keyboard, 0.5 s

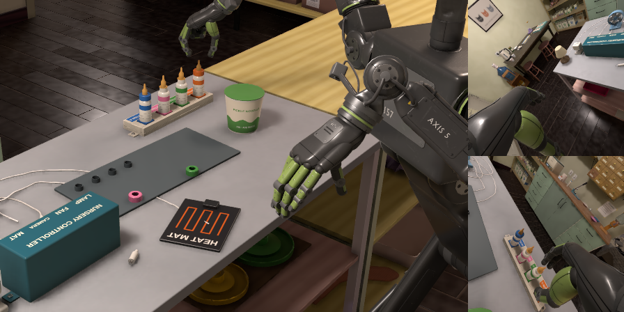R -63 785 2003, -2 100 1, -99 -2 11, 43, tips 15 18 124, 24 76 125, 6 76 126, -10 41 64, -22 40 59. L 147 654 1060, 0 100 0, 90 0 43, 96, tips 15 12 123, 21 -106 124, 4 -106 125, -13 -107 122, -28 -104 102. Base. Camera 1840, 2 48 88, 100 -4 0

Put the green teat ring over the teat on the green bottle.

R> d4 r25 s66 q9 ring 0 -1 2 L> s1
